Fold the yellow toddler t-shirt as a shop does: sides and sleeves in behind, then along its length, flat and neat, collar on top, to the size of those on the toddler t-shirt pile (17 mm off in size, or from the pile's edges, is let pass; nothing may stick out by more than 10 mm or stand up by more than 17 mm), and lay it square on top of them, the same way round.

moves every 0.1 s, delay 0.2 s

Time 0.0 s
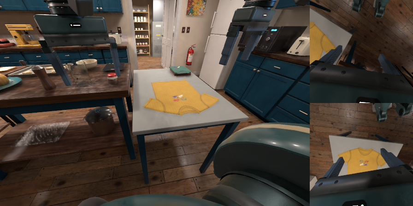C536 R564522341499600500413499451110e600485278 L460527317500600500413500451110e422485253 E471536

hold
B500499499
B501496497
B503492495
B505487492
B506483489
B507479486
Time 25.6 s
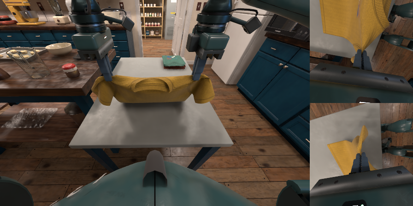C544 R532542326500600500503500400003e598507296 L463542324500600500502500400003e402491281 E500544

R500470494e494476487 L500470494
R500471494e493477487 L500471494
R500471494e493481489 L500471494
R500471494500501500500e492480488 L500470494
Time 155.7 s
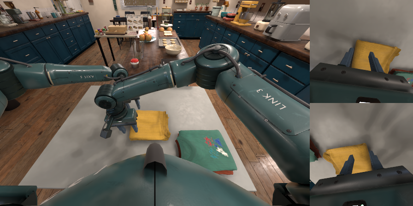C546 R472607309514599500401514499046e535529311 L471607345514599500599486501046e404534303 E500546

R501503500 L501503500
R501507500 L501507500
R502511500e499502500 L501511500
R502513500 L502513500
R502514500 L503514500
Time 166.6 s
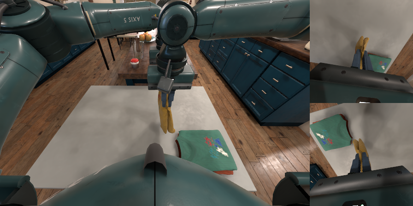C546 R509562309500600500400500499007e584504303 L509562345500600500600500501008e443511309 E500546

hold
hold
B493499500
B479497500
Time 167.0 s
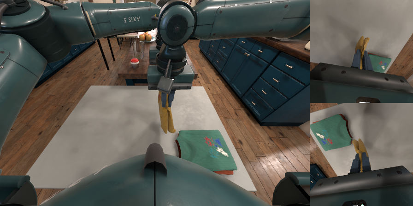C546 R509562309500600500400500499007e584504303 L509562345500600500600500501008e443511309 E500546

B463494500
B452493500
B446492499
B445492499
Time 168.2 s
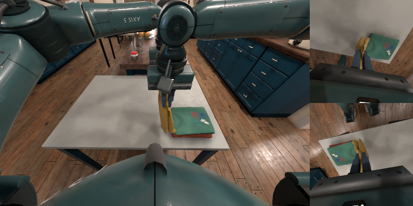C546 R509562309500600500400500499007e584504302 L509562345500600500600500501008e443511309 E500546

hold
hold
hold
hold
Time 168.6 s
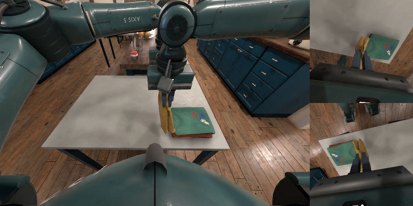C546 R509562309500600500400500499007e584504303 L509562345500600500600500501008e443511309 E500546

hold
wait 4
R499500500 L499500500
R498500500 L498500500 B500498500
R497500500 L496500500 B500497500
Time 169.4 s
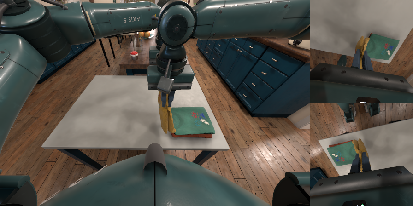C546 R509562309500600500400500499007e584504303 L509562345500600500600500501008e443511309 E500546

R496500500 L496500500 B500496500
R495500500 L495500500 B500495500
R494500500 L494500501 B500494500
R493500500 L493500501 B500493500
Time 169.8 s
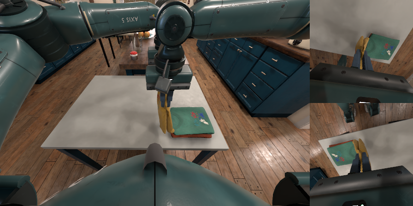C546 R508562309500600500400500499007e582504303 L508562345500600500600500501008e441511309 E500546

R492500500 L492500500 B500492500
R491499500 L491500500 B500491500
R490499500 L490499500 B500490500
R489500500 L490500500 B500490500
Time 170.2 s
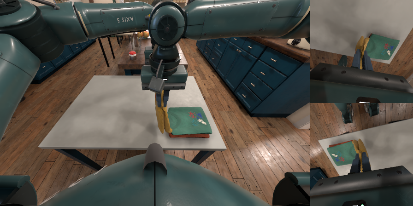C546 R505562309501600500400501499007e580504304 L505562345500600500600500501008e439511309 E500546

R489500500 L489500500 B500489501
R488500501 L487500501 B500488501
R487500501 L487500501 B499487500
R486500500 L487500500 B499486500
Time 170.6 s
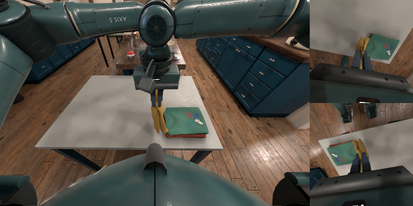C546 R501562309501600500400501499007e575504305 L500562345500600500600500501008e434511308 E500546

R486500500 L486500500 B500486500
R485500500 L485500500 B500485500
R484500501 L484500501 B500485500
R484500500 L484500500 B500484500
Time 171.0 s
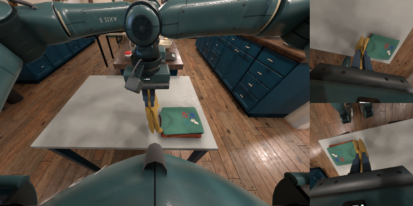C546 R495562310500600500400500499007e569504307 L494562345500600500600500501008e429511308 E500546

R484500500e484497500 L484500500 B500484500
R484500500 L484500501 B499484501
R484499500 L483499501 B499484501
R483500500 L482499500 B499483500
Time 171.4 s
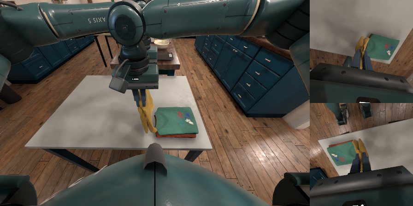C546 R488562310501600500400501499007e562503307 L487562345500600500600500501008e423511306 E500546

R483500501 L483500500 B500483500
R483500501 L484500501 B500483500
R482500500 L483500500 B500483500
R483500500 L483500500 B500482500
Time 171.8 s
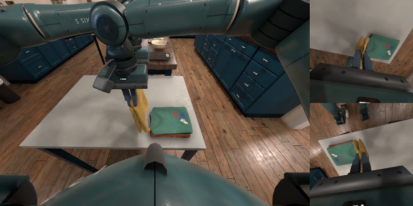C546 R480562310501600500400501499007e555503307 L480562345500600500600500501008e417512304 E500546

R483500500 L483500500 B500483500
R483500501 L483500501 B499483501
R483500500 L483500501 B499484501
R484500500 L484499500 B500484500
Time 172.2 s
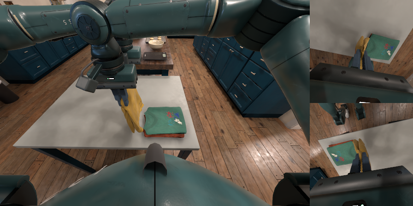C546 R473562310501600500400501499007e547504307 L472562345500600500600500501008e411513302 E500546

R484500500e484499496 L484500500 B500484500
R484500501 L484500501 B500484500
R485500500 L485500500 B499485500
R486500500 L486500500 B499486500
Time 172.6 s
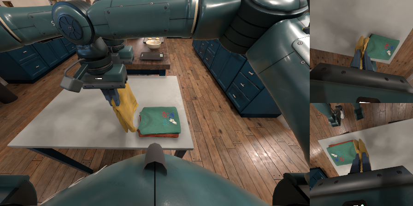C546 R466562310501600500400501499007e541505306 L466562345500600500600500501008e407513299 E500546

R486500500 L486500500 B500486500
R486500500 L487500500 B500486500
R488500501 L488500501 B500487501
R489500500 L488500500 B500488501
